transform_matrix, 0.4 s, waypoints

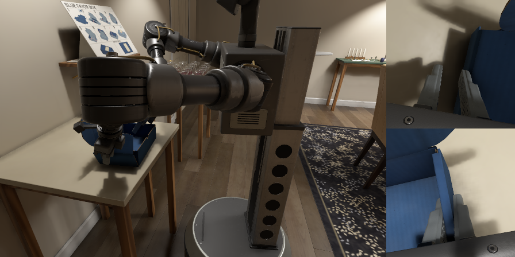R 502 -32 798, 56 -4 -83, -6 -100 0, 9. L 506 248 828, 30 -29 -91, -5 -96 29, 23. Base. Camera 173 867 1242, 7 -90 -43, -100 -8 1
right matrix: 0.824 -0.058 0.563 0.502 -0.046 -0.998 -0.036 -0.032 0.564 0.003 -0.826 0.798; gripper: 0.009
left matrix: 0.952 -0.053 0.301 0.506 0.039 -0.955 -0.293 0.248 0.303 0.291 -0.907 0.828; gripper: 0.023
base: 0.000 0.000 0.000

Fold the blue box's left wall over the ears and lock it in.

right matrix: 0.827 -0.063 0.558 0.503 -0.051 -0.998 -0.037 -0.029 0.559 0.002 -0.829 0.792; gripper: 0.001
left matrix: 0.942 -0.051 0.331 0.505 0.145 -0.828 -0.541 0.234 0.302 0.558 -0.773 0.841; gripper: 0.038
